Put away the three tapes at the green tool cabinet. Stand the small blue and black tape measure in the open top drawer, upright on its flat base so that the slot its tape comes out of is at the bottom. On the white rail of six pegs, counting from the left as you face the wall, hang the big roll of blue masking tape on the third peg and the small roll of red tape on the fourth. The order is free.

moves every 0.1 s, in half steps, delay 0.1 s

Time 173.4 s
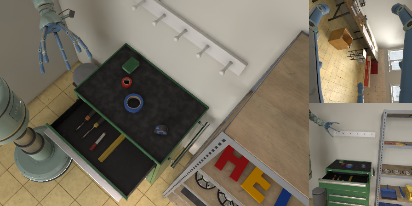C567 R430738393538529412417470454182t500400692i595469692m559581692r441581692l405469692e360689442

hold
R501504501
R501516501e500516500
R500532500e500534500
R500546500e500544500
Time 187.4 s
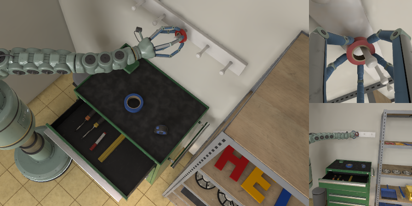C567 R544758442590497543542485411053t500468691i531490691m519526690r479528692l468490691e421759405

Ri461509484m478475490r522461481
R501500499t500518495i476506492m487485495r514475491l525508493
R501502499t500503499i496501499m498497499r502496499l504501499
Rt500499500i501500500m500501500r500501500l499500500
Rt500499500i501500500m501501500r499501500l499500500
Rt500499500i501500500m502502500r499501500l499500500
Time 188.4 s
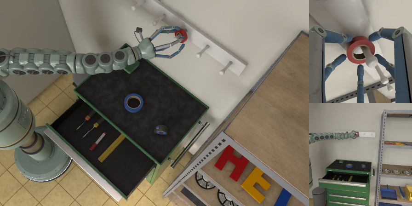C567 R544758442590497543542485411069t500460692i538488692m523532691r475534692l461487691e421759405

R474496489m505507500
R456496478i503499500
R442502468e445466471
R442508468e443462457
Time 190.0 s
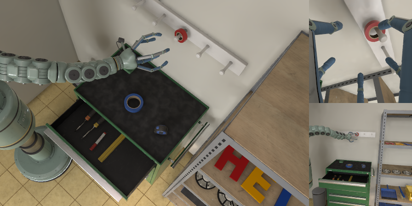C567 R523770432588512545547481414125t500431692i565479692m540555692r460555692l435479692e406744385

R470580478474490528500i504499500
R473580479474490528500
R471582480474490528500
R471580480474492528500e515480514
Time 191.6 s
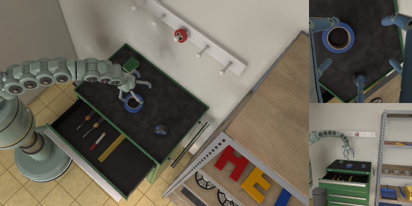C567 R497844414532593517584480449137t500425692i571477692m544561692r456560691l429477691e423750390

R486584491482494519500
R490580495485494516500
R496574498487496512500
R499558501491496508500
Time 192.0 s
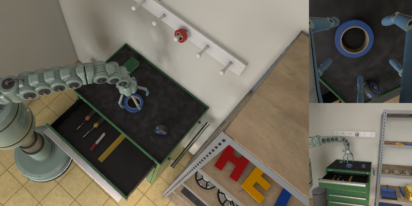C567 R494860412520598508588486454137t500425692i571477692m544561692r456560691l429477691e430769393

R500540503494498505500
R499520499
R499508501
hold
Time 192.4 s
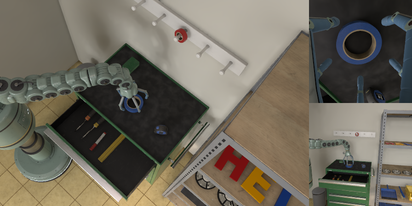C567 R493869412515599503589488456137t500425692i571477692m544561692r456560691l429477691e432782396

hold
R501512501t500501500i498501500m499499500r501499500l501500500
R501526501
R501534501e502520509
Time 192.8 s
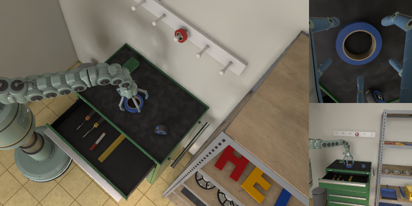C567 R493871412515599503589488456136t500426692i570477692m544560692r457560691l429477691e432783397

R503532500e502508509
R501528499
R503522500
R500512500
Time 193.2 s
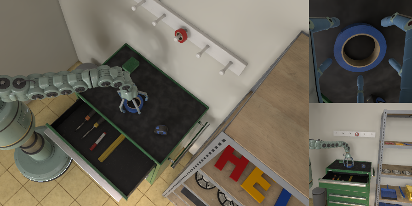C567 R494877412515599503589488456135t500426692i570477692m543560692r457559691l430477691e433787398

hold
hold
R500500500
Rt500502500i498501500m499498500r502497500l503501500
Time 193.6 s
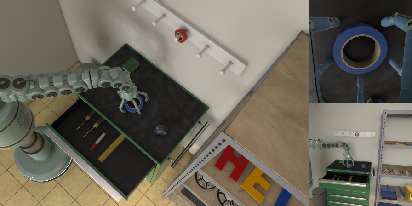C567 R494878412516599503589487456135t500426692i570477692m543560692r457559691l430477691e432788398

Rt500504500i496501500m497496500r503495500l505502500
Ri496501500r503495500
Rt500503500i496501500m497496500r503495500l505502500
Rt500502500i496501500m497496500r503495500l505502500
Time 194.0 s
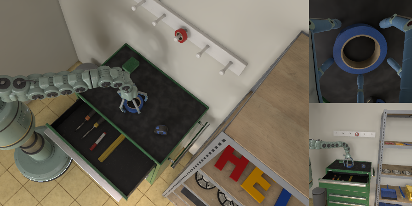C567 R494878412516599503589487456126t500430692i566478692m541557692r460555691l434479691e432788398

Rt500503500i496501500m497496500r503496500l505502500
Rt500503500i495501500m497496500r503496500l505502500
Rt500504500i495501500m497496500r503496500l505502500
Rt500504500i495501500m497496500r503496500l505502500
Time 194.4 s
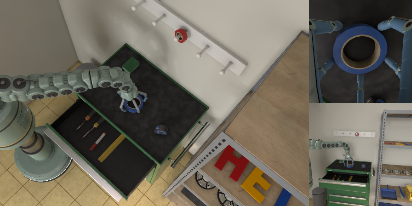C567 R494878412515599503589487456114t500434692i560480692m537551691r464549691l441481691e432788398

Rt500504500i495502500m497496500r503496500l505502500
Rt500504500i495502500m500500499r500499500l501500500
Rt500504500i500500499m500501500
Rt500501500i498501500m498498500r502498500l502501500
Rt500511499i483506498m489484499r512484498l518506498
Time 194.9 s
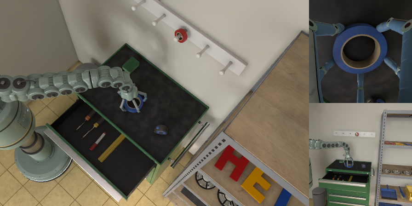C567 R494878412515599503589487456108t500439692i557481691m536549691r466547691l444482691e432788398

Rt500523497i466511495m479471495r521471494l534511494
Rt500531495i456514491m474464492r527463490l544514491
R500496500
R499476501503500500500m478471494r527463490
R500448503509502498500t500530496
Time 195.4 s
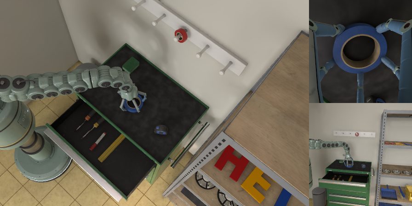C567 R494878412516599503589487456102t500441691i555482691m532544690r467546691l445482691e432788398

R498416504514506495500
R498398504519510494500
R500390508522510494500
R498390510526512493500i457513491m478470494r526462490
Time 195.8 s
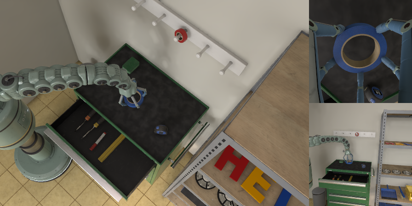C567 R494859414521597513586489450101t500441691i555482691m532545690r467546691l446482691e430768394

R501396513530512492500i457513491r526462490
R501398513532514490500i457513491r526462490
R499404511533514489500i457513491r525462490
R499408514533514489500i456512491r525462490
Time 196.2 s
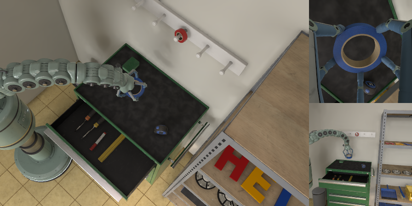C567 R494836418530590532580495440101t500441691i555482691m532545691r467546691l446482691e424748387

R498412513533514492500i456512491r525461490l543513491
R498412513535514491500i456512491r525461490l543513491
R498412513533514489500i456512491r525461490l543513491
R496414514532514490500i456512491r525461490l543513491
